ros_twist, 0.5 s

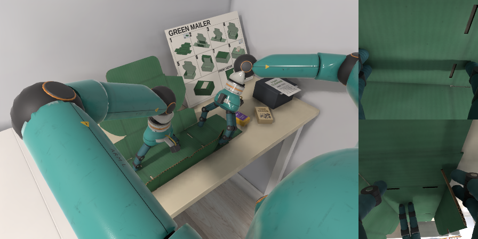R 500 -200 31, -1 51 -86, -100 -2 0, 86, tips 0 -51 145, 12 50 146, -12 53 146. L 532 4 18, 18 -1 -98, -1 100 -1, 126, tips 0 74 145, 12 -72 146, -12 -72 146. Base. Camera 62 297 617, 60 -49 -64, -62 -78 2

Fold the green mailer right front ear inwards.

right_twist: {linear: {x: 0.049, y: 0.075, z: -0.003}, angular: {x: -0.13, y: 0.00, z: 0.00}}
right_gripper: {position: 0.083}
right_thumb: {thumb_x: 0.000, thumb_y: 0.000, thumb_z: 0.000}
right_index: {index_x: 0.000, index_y: 0.000, index_z: 0.000}
right_middle: {middle_x: 0.000, middle_y: -0.005, middle_z: 0.002}
left_twist: {linear: {x: 0.000, y: 0.000, z: 0.000}, angular: {x: 0.00, y: 0.00, z: 0.00}}
left_gripper: {position: 0.114}
left_thumb: {thumb_x: 0.000, thumb_y: 0.000, thumb_z: 0.000}
left_index: {index_x: 0.000, index_y: 0.000, index_z: 0.000}
left_middle: {middle_x: 0.000, middle_y: 0.000, middle_z: 0.000}
cmd_vel: {linear: {x: 0.000, y: 0.000}, angular: {z: 0.000}}
